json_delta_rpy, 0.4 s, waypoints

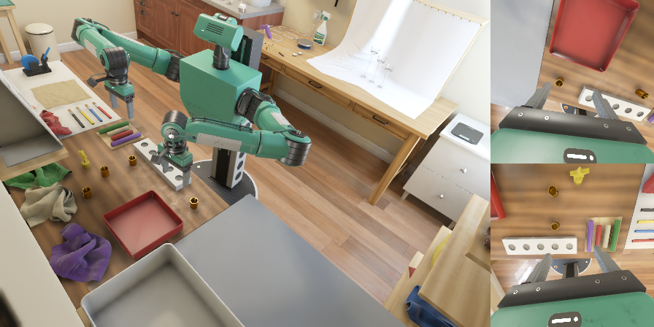R 485 -132 1025, 0 0 -100, -2 -100 0, 84. L 570 233 979, 0 0 -100, -1 -100 0, 84. Base. Camera 1085 754 1727, -66 -34 -67, -57 81 14

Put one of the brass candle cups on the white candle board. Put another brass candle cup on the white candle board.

{"right": {"position": {"x": 29.3, "y": 59.2, "z": -140.3}, "rotation": {"roll": -0.4, "pitch": -0.2, "yaw": -8.9}, "grip": 0.47}, "left": {"position": {"x": -47.2, "y": 36.4, "z": -98.1}, "rotation": {"roll": -0.4, "pitch": -0.4, "yaw": -8.9}, "grip": 0.47}}
